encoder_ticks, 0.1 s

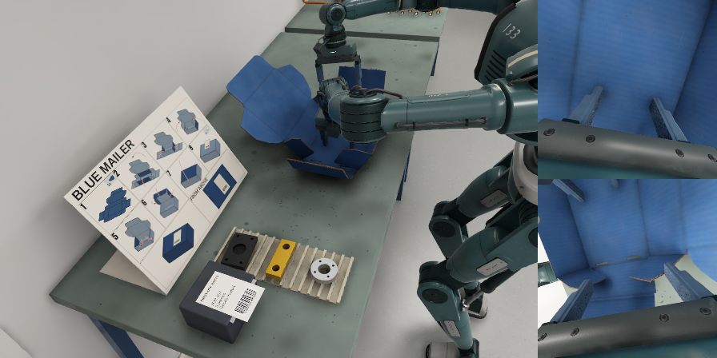R joints 82 29 -83 72 98 -91 -46, 524 -132 109, -18 20 -96, 98 0 -18, 106. L joints 88 22 -110 88 95 -58 -27, 476 39 16, 0 -21 -98, -100 0 0, 70. Torso joints 415. Base. Camera 195 972 773, 37 -65 -67, -91 -40 -11
2986,2376,1101,2865,3165,1015,1522,106,3051,2304,798,3044,3131,1385,1739,70,415,0,0,2048

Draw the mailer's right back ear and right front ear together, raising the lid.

2965,2424,1109,2936,3196,1032,1549,106,3036,2299,790,3032,3122,1399,1737,70,414,0,0,2048
